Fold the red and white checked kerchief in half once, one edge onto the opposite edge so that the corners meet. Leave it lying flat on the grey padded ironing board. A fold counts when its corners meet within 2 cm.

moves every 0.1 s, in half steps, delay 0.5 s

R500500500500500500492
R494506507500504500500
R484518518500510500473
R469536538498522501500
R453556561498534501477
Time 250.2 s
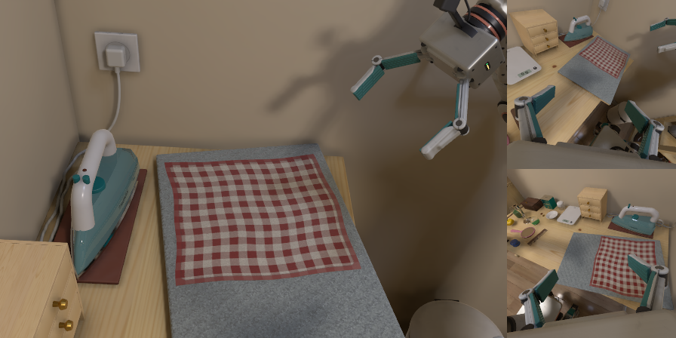C540 R556614416435568465449495586144e641636470 L550617315467565569585489551144e579604191

R447572580496544502500
R446580593498550501476e508586428
R451586600498552501500
R457586602498552501476
R464590603498552501500e507582406
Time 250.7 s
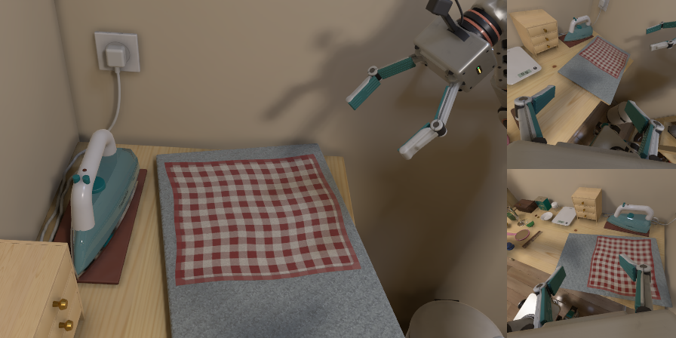C540 R552618421432568471457495590104e641640467 L550617315467565569585489551144e579604191

R471592604498552501478e506576403
R480594604498552501500e507570400
R487594605498552501500e510562403
R498596605498552501500e516552407
R509598604498552501500e522544415
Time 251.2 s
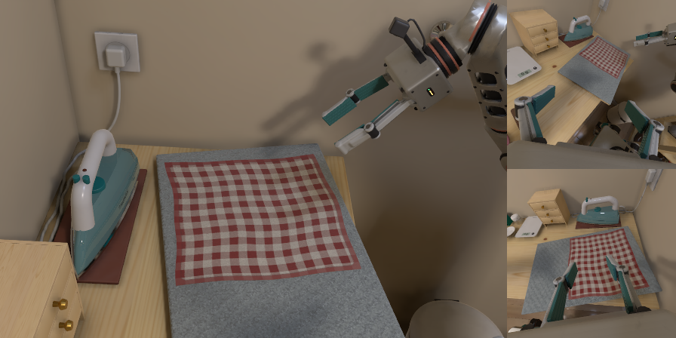C540 R543635440426567493488498599061e643657451 L550617315467565569585489551144e579604191

R520596596500544500500e535534433
R531590585e549522453
R534574568
R532556549
R522536529
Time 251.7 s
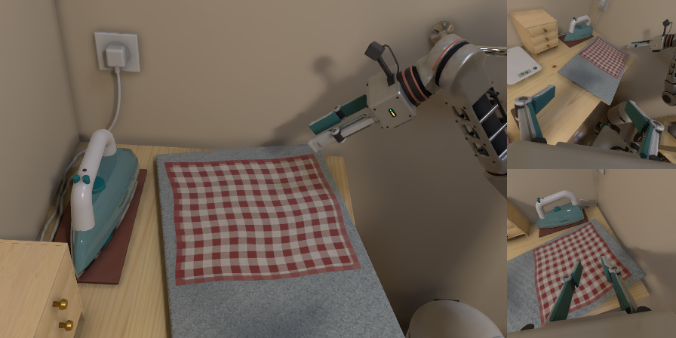C540 R540653461427567517522500597045e645669433 L550617315467565569585489551144e579604191

R513518514
hold
hold
hold
hold
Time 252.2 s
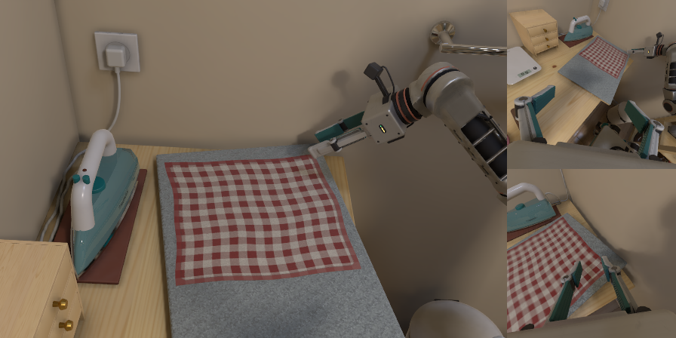C540 R546667473430567525534500594045e654671427 L550617315467565569585489551144e579604191

R499502503500502500487
R497504503
R496508506
R496508506
R495510509
R495510509
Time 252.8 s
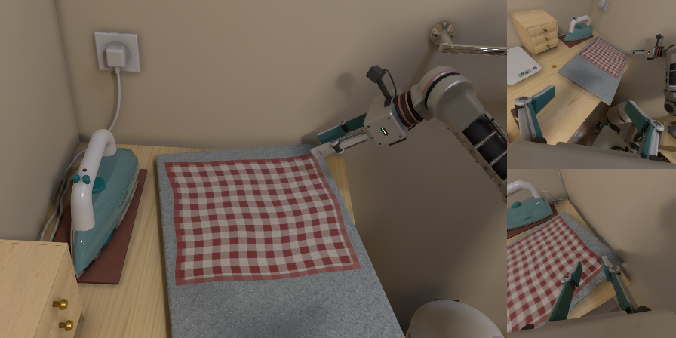C540 R546668474430566526534500594045e655672427 L550617315467565569585489551144e579604191

R495510509
R495510509
R495510509501500502500e511496510
R495510509e517492518
R497512508e521490521
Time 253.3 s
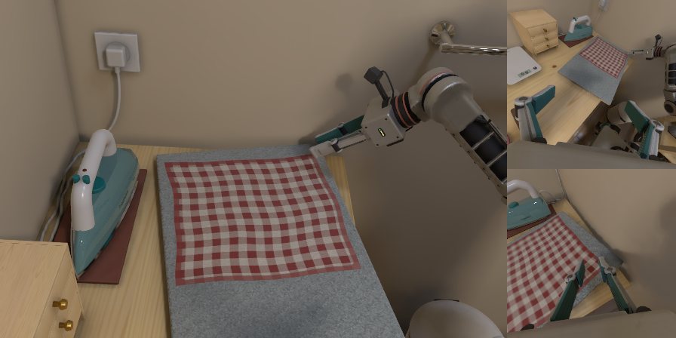C540 R546670476430566526535500594032e655672427 L550617315467565569585489551144e579604191

R494510507e514492516
R494510507e507494510
R495510509500502500500e508494512
R495512509e512492516
R495512509e516488521
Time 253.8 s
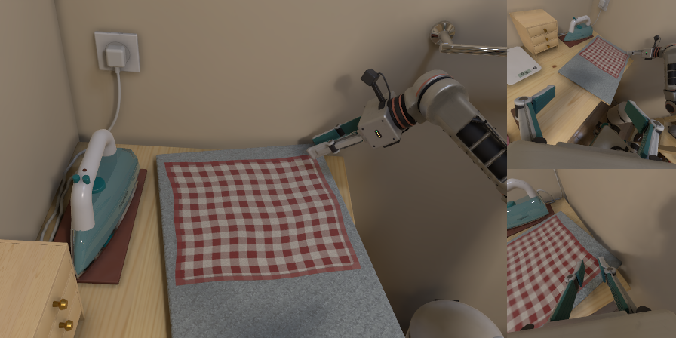C540 R545672477430566526535500594032e657671429 L550617315467565569585489551144e579605191

R495512509e517488523
R495510509
R496510506
R498510505
R499512503
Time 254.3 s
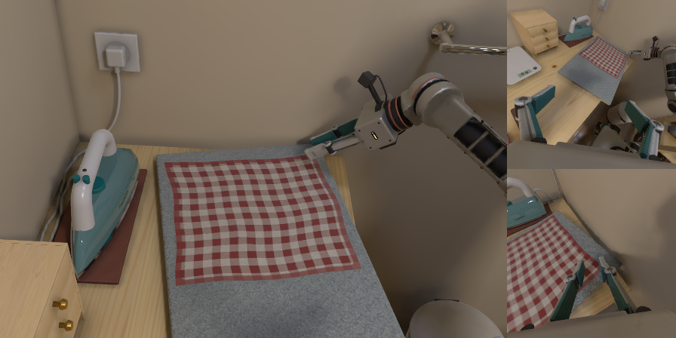C540 R544674479430566527536500593032e659669432 L550617315467565569585489551144e579604191

R501514502e512498501
R500516500e515494509
R500514500e520488515
R500514500e519488518
R500514500e516492510
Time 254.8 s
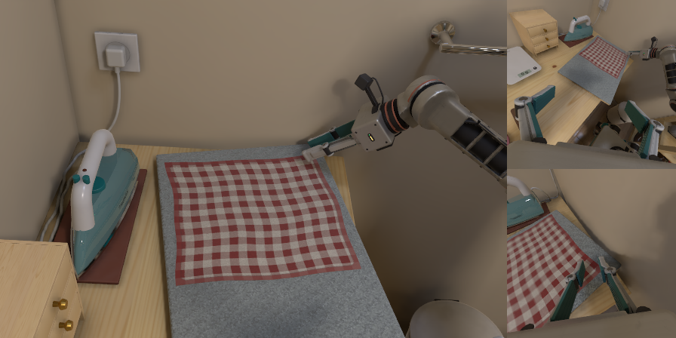C540 R543676480430566527536500593032e660668434 L550617315467565569585489551144e579605191

R500516500e511498504
R500516500
R500500500500500500500
hold
hold
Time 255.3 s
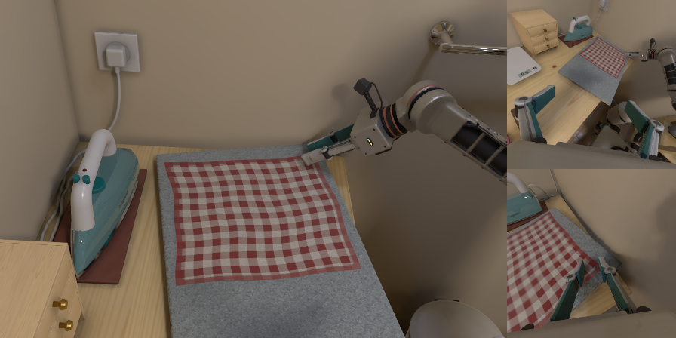C540 R543679480430566527536500593032e663666436 L550617315467565569585489551144e579604191

hold
hold
hold
R499506498
R497510495500500500490
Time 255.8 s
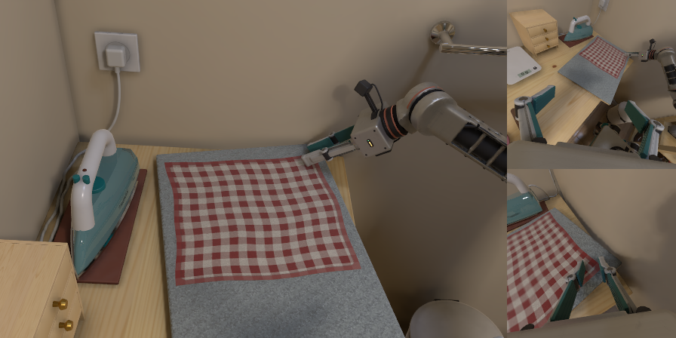C540 R543679480429565527536500593032e664666437 L550617315467565569585489551144e579605191

R497510493
R496510491500500500490
R497510495499500498490
R497510495499500498490e495506489
R498510496499500498493
R498508496499500498494
R499508498
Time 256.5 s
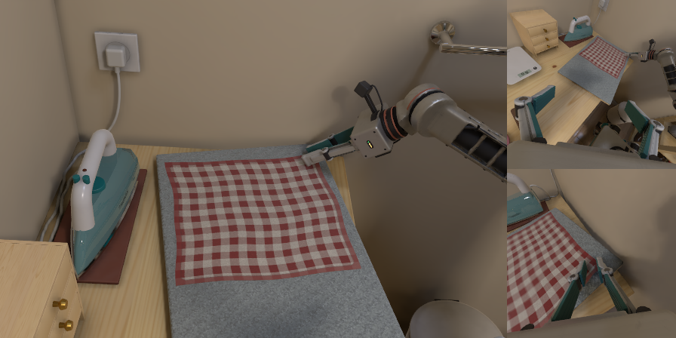C540 R543679479429565527536500593022e664666436 L550617315467565569585489551144e579604191

R499508498501500497495
hold
hold
hold
R495496489
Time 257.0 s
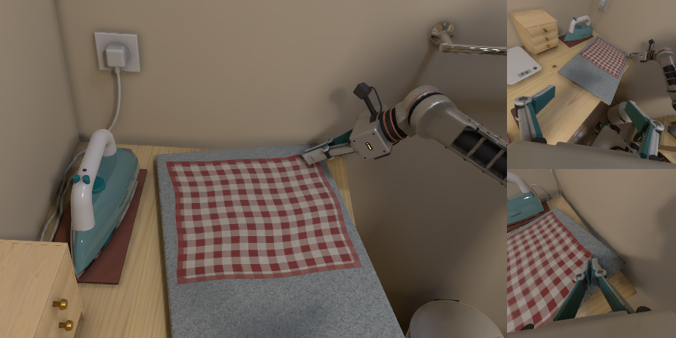C540 R542680478429565527536501593003e663667435 L550617315467565569585489551144e579604191

R488482479497498499500
R478458462497494499500
R470436450497488499500e463490526
R462426438497480499500e457484535
R456428428497472499500e453478542
R449438422496470500500e451478542
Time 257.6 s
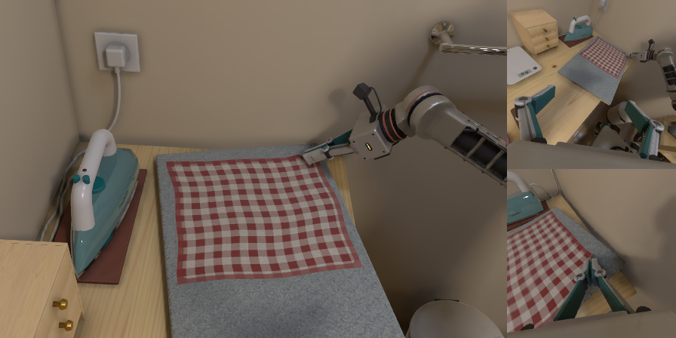C540 R542679478429565527536500593002e663667435 L550617315467565569585489551144e579604191

R446450417494470501500e446480536
R440466413492472502500e445486523
R437482408492472502500e443492511
R437500406492472502500e447496500
R440514404492472502500e452502491
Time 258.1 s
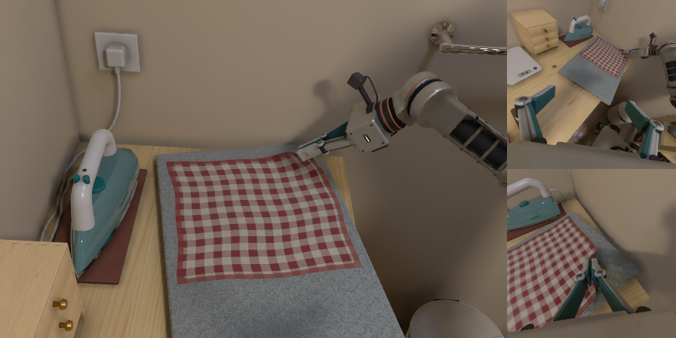C540 R535667467427566519526501597002e655664442 L550617315467565569585489551144e579604191

R447524401491470500500e458506486
R458530400491470500500e466506483
R485526397490466498500e484504490
R515520398491466495500e504500498
R545510402493464494500e522496510
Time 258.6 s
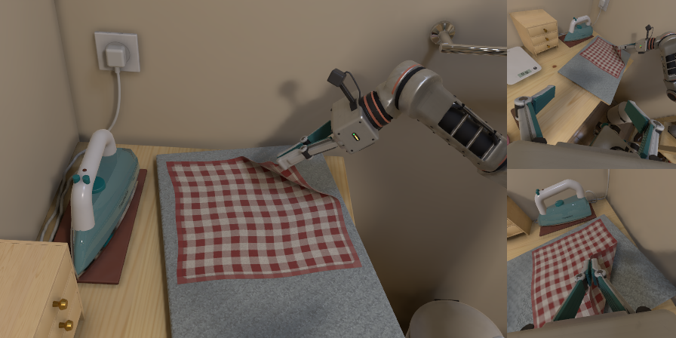C540 R523663449425566501507506600002e644662444 L550617315467565569585489551144e579604191

R564506411494464492500e535492519
R580504421496466491500e545488526
R590504432498468492500e554486526
R599504447500478491500e570486523
R605506465501486493500e582488515
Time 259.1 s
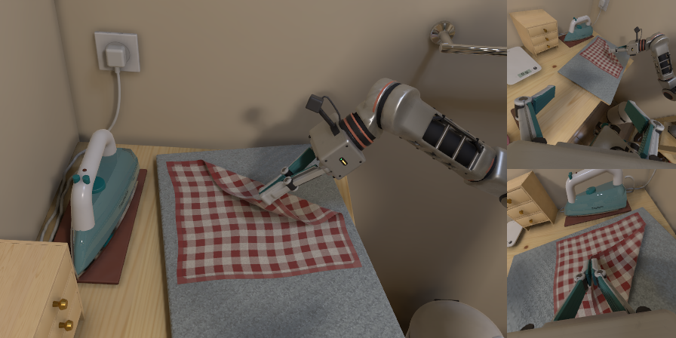C540 R519667430428567482486511598002e641663442 L550617315467565569585489551144e579604191

R609512483501494493500e596490506
R605522498501496493500e602492497
R582536511502498495500e590498485
R555546519e569502477
R527544516e542508476
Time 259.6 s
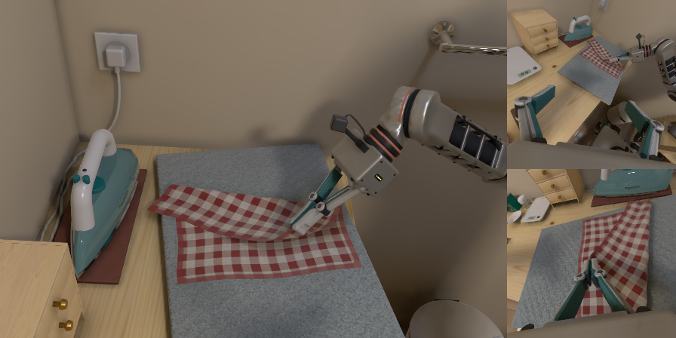C540 R535668415436570468467514594002e653661446 L550617315468565569586489551144e579604191

R511536510502500499512
R503522503
R502510499502500499520
R502504495
R506500489
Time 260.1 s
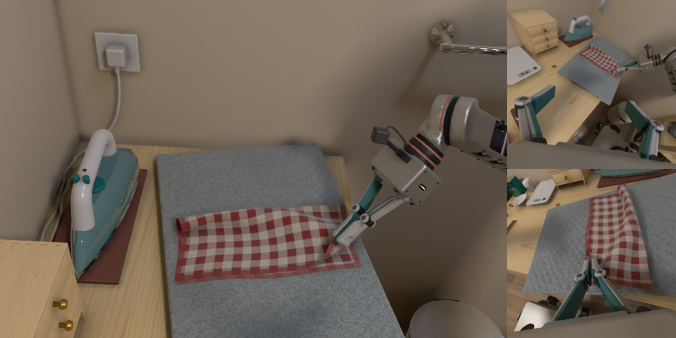C540 R551674415439572467466514593002e669661443 L550617315467565569585489551144e579604191

R509498481
R512498474
R518498467499500498500
R523500465499500498503e515506484
R529498462501500497500e517504483
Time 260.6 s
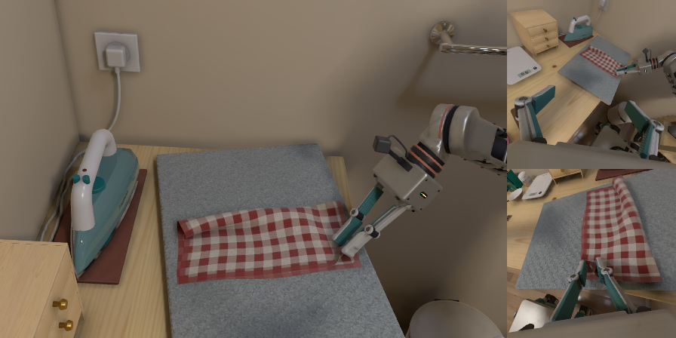C540 R552677416439573467466513593022e670662441 L550617315467565569585489551144e579604191

R529492462501500497523e516502486
R519476469498496496500e495492513
R502458475494494496531e469484538
R467436486496496500500e430482554
R442424494500502504500e406482554
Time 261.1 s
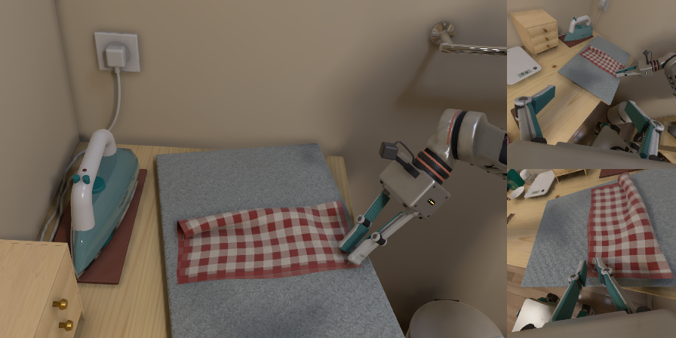C540 R556677410440573467466514593023e672663439 L550617315467565569585489551144e579605191

R444438497503504505500e418488538
hold
hold
hold
hold
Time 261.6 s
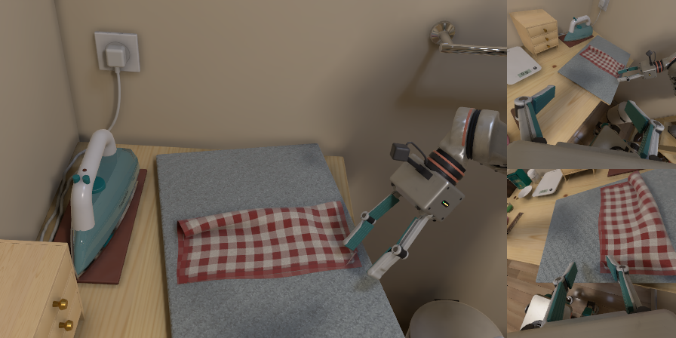C540 R556670405441573465464516592070e665660445 L550617315467565569585489551144e579604191

hold
R482500504501504502493
R461500507502506504476
R428500511501510506500e444518480
R401502515502514510476e426524468
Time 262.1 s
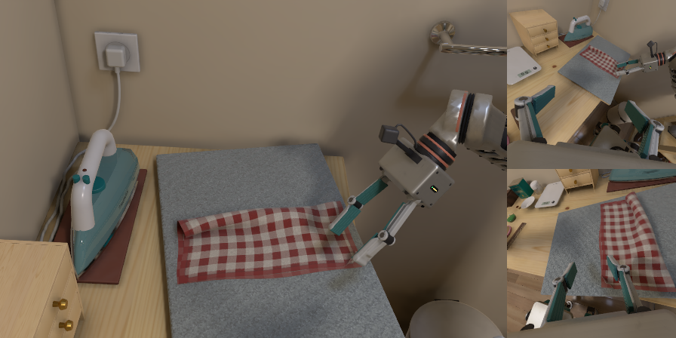C540 R550664405439572467466514593070e659660448 L550617315467565569585489551144e579604191

R381504515503518512500e413530454
R373508517506520513478e409528447
R369510517506520513500e410526443
R368512515504520514486e414522438
R369516517504520514500e419518439
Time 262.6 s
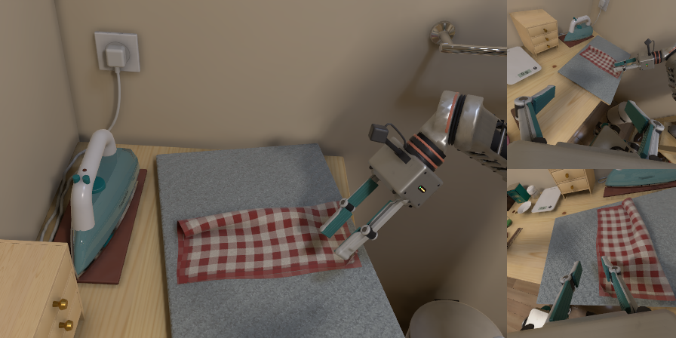C540 R541664406436571470470512594032e652662445 L550617315467565569585489551144e579604191

R372520519504520514500e424512440
R378524526506520513500e430506449
R386526531505518511500e438500461
R410526533e451496476
R436522532e468492493
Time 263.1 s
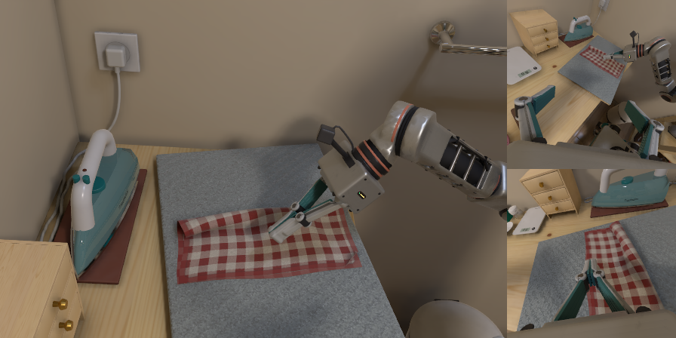C540 R516666410428566481481508598000e634666435 L550617315467565568585489551144e579604191

R461520536e488486521
R479518541e501480546
R486520546e507480549
R490522549499500503500e511482543
R491524546e511480543
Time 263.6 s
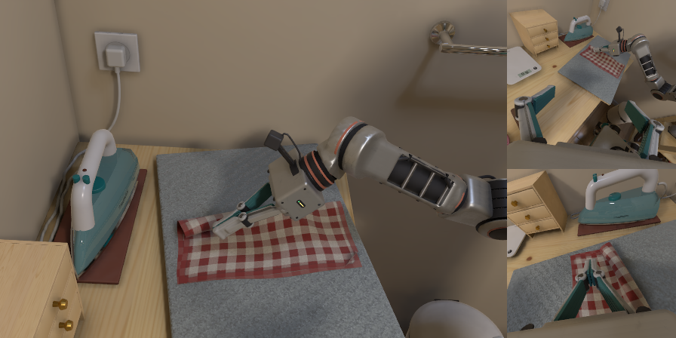C540 R495671415423563490491505599000e622666429 L549617315467565569585489551144e579604191

R493524543e511474548
R494522536e508478540
R496520529e506484528
R497514517e505488520
R498510510e502488519
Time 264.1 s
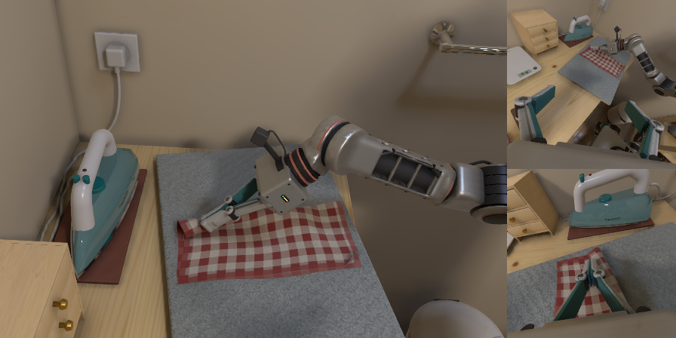C540 R491675424422562490491505600000e622662437 L550617315467565569585489551144e579604191

hold
R501500502
R503486501e500486520
R507468501e501482526
R524446500
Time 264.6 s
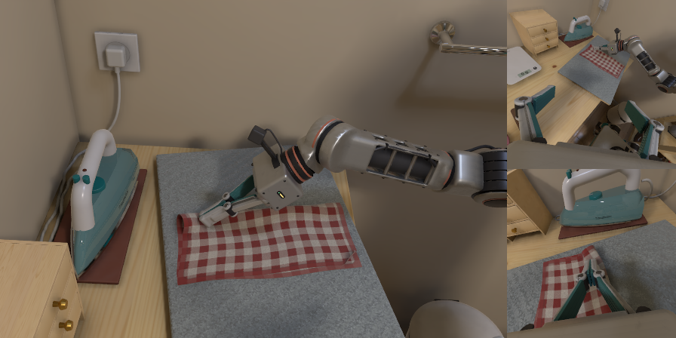C540 R490679429422561490491505600000e623659443 L550617315467565569585489551144e579604191

R539434498
R536448497
R523468498
hold
hold
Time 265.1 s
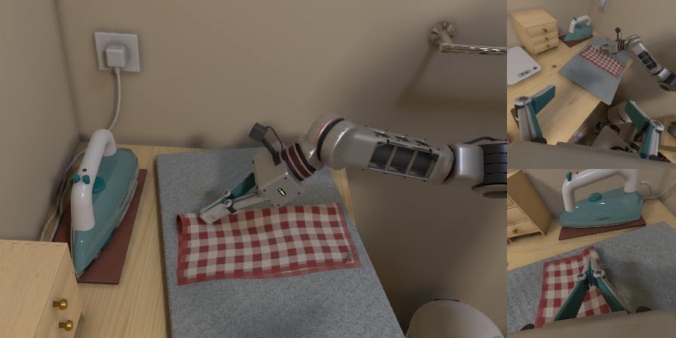C540 R492675429421561490491505600000e624656447 L550617315467565569585489551144e579605191

hold
hold
R484502485501500502500
R469506470502500504500
R447512456e451518452
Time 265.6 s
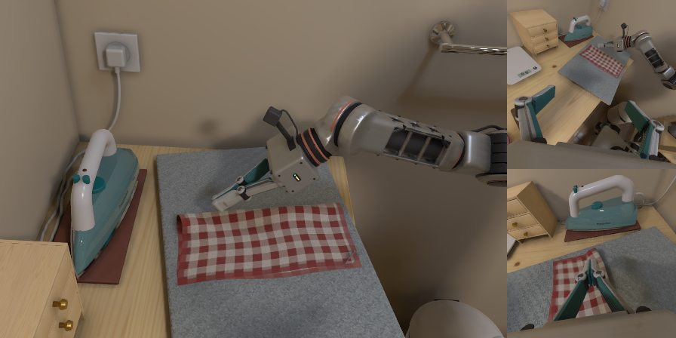C540 R496669429422561490491505600000e627654450 L550617315467565569585489551144e579605191

R432518454e440514446
R433524469e442508452
R443530491e456502467
R460530514
R475532527
R486530533
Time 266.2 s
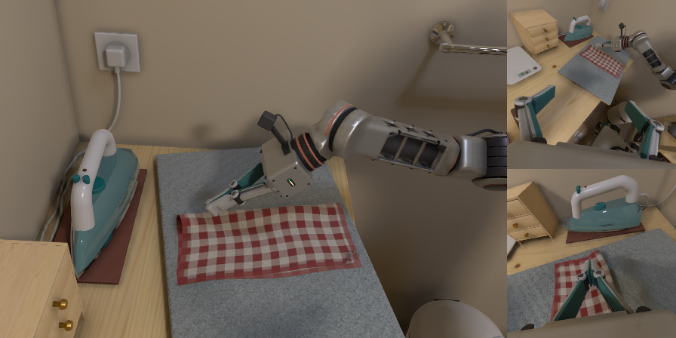C540 R491670425421560490491504600000e620656445 L550617315467565569585489551144e579604191

R491526533
R495522527
R496518520e503490516
R497512512e503486521
R500504509e502484523
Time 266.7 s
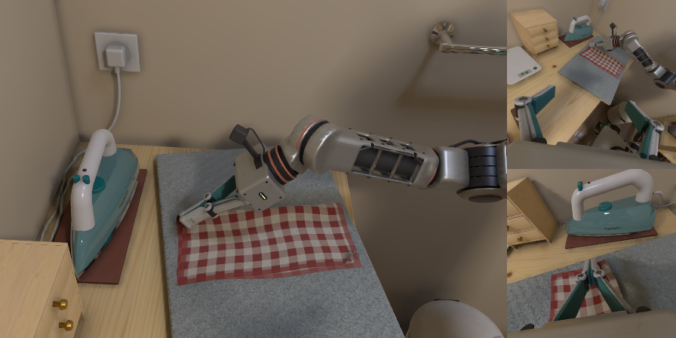C540 R482676425421560491491504600000e615656442 L550617315467565569585489551144e579604191

R502488504
R509468500
R532446494
R554434488
R552446489
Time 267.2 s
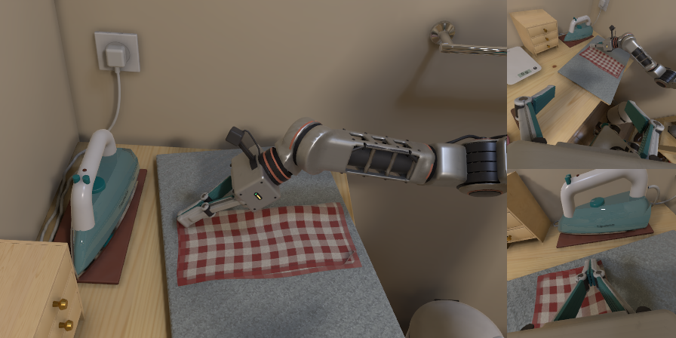C540 R480679429421560491491504600000e615654445 L550617315467565569585489551144e579604191

R533466491
R514488496
hold
hold
hold
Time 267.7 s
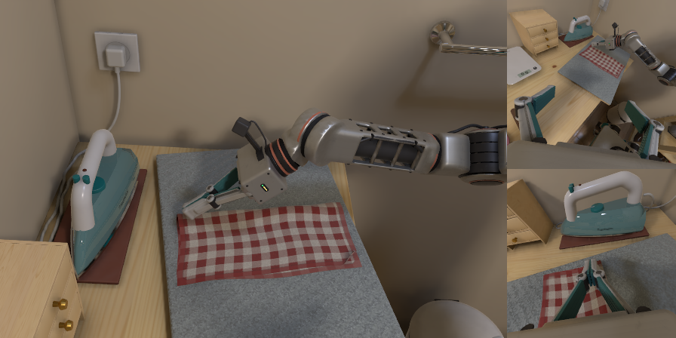C540 R486671428420560491491504600000e619651450 L550617315467565569586489551144e579605191

R500500500e501506493
Re499520474
Re496536453
Re495546436
Re492550426
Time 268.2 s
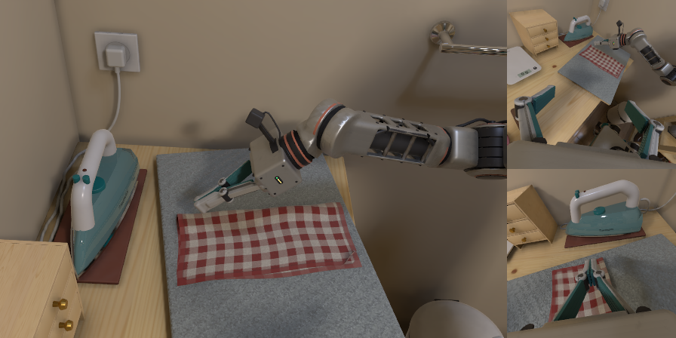C540 R488669428421560491491504600000e620651451 L550617315467565569585489551144e579605191

Re490548421
Re489542424
hold
hold
hold
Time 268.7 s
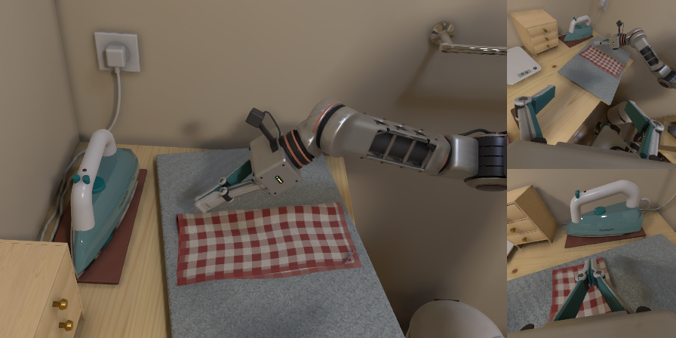C540 R488668428421560490491504600000e619657443 L550617315467565569585489551144e579604191

hold
R500500500
hold
hold
R518500496e517500517
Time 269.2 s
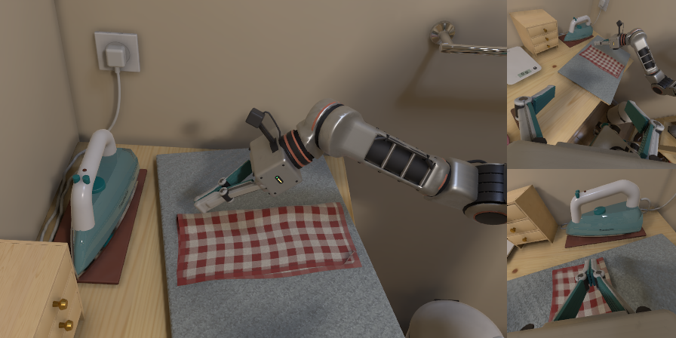C540 R488669428421560490491504600000e618662433 L550617315467565569585489551144e579604191

R538500491497498499500e536496534
R575502485497496497500
R602502482495492494500
R624504478494488492500e599500547
R632504476492484488500e604494549
R635508477491482486500e606486548
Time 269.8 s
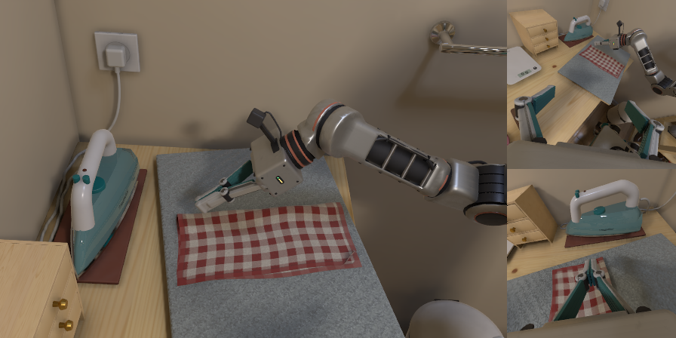C540 R491669427421560491491504600000e620662435 L549618315468565569585489551144e579605191

R637510481491482485500e605476551
R636514483491482485500e610472546
R636518485493484485500e612472536
R633524487494486487500e618478521
R625530489496490491500e618484503
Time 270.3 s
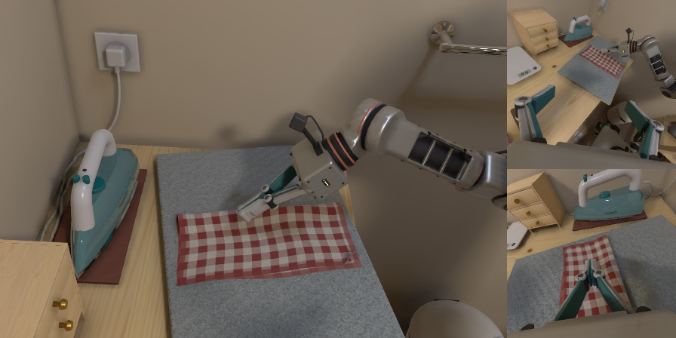C540 R513669423425564482484509598000e639662444 L550617315468565569586489551144e579605191

R600530493497494493500e601490491
R574528492
R552522485
R542520472
R536514463
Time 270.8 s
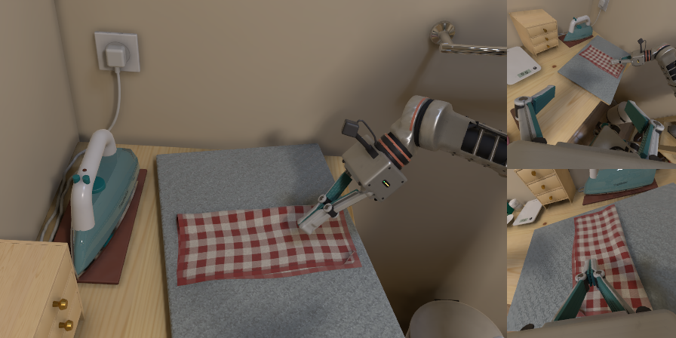C540 R540673420433569473476515596000e662658450 L550617315468565569586489551144e579605191

R532512463
R527510468e527512472
R522512472
R518510476
R514508483
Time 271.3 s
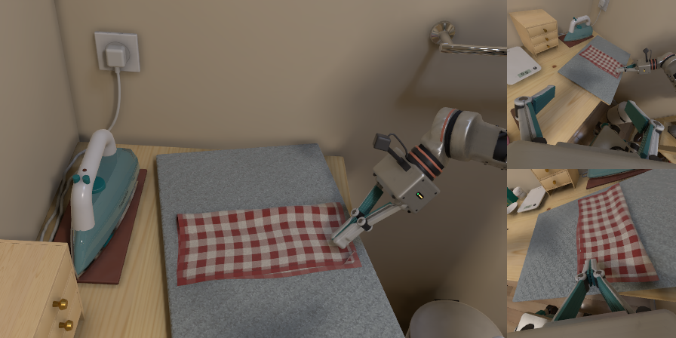C540 R552678416434570471475516595000e674658445 L550617315468565569585489551144e579604191

R512504483
R511502486
hold
R504496494500500500515
R500480496
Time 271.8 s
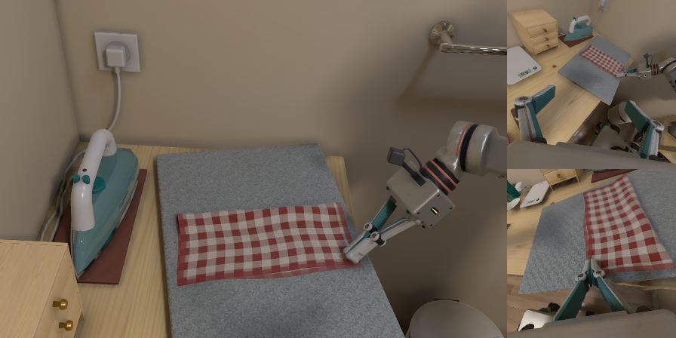C540 R556679411434569471475516596000e678659441 L550617315467565569585489551144e579604191

R493460494500500500540e475494523
R469440486503500503540e437500531
R442430474509502505540e398508532
R420422464514502507540e363512528
R412420462515504509537e346510520
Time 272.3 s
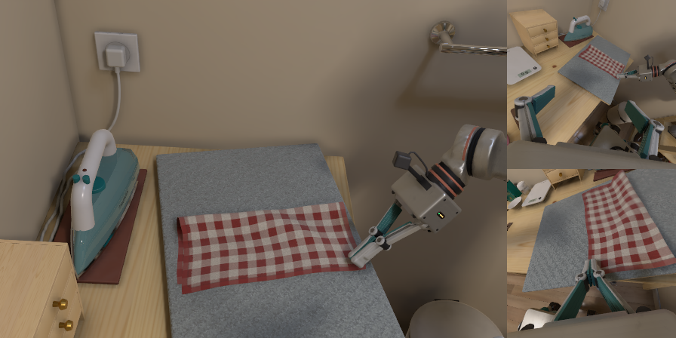C540 R557679409434570471475516596000e680659440 L550617315467565569585489551144e579604191

R414422463515504509500e347504513
R425432466514502507500e364498506
R448452478e403496501
R472472487e447496500
R491488495501500502500
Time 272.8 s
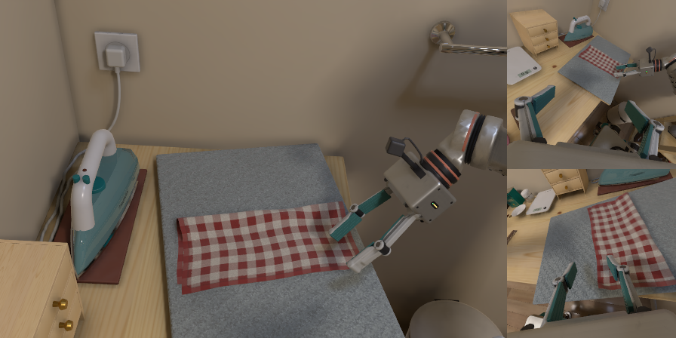C540 R546665404432569476476509597089e660661446 L550617315467565569585489551144e579604191

hold
hold
R499500498
R496500500500500500490
R481500507498502501500
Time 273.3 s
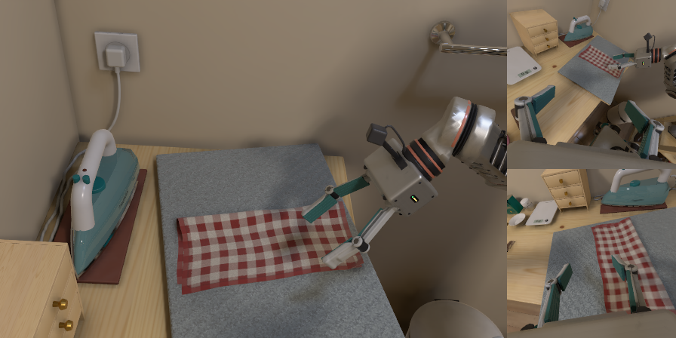C540 R537656399430569481476503597090e642660447 L550617315467565569585489551144e579604191

R460500518496506502466
R427504534492510502500e462506485
R398508545488514503463e447508476
R378514555485518505500e439510469
R368520557485518505467e436508466
R368528559485520505500e436508461
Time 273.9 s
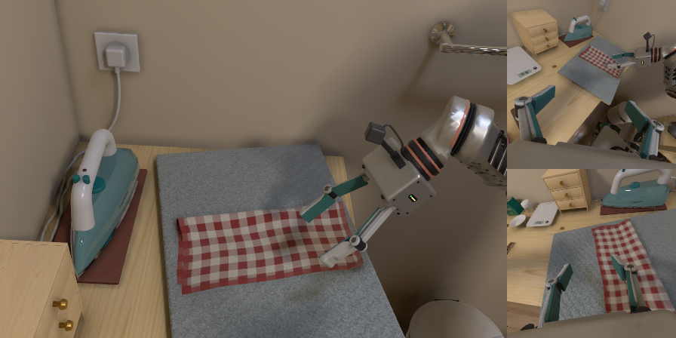C540 R534656400429568481477503597069e641660446 L550617315467565569585489551144e579604191

R370538558485520507481e437506459
R374550556485520507500e443506458
R379560554485520507500e445504457
R394566547487516506500e454502462
R414568538491512504500e463502467
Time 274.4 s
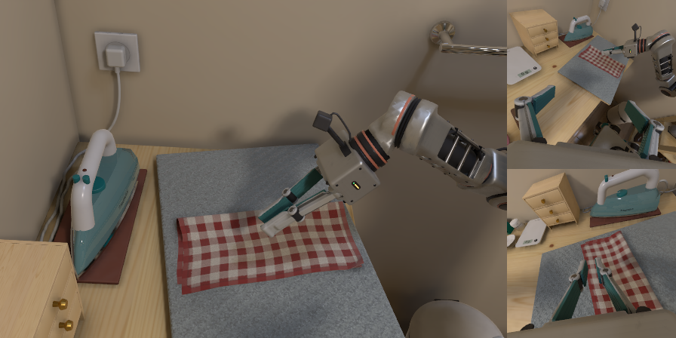C540 R512659410426565483488512598008e629661441 L550617315467565569585489551144e579604191

R440560528495508504500
R462550518
R478542510
R491540504
hold
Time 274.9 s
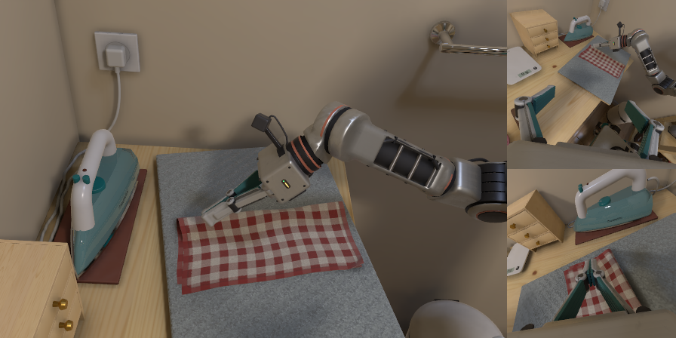C540 R489670421422561485498522598000e618662434 L550617315467565569585489551144e579604191

R499516503
R496504511
R494500520
R493500528
R492500530
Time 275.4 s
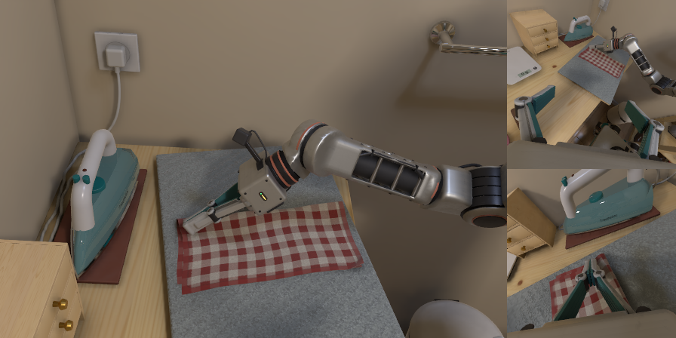C540 R484679423421560486500522598000e616662432 L550617315467565569585489551144e579604191

R495500522
hold
hold
hold
hold
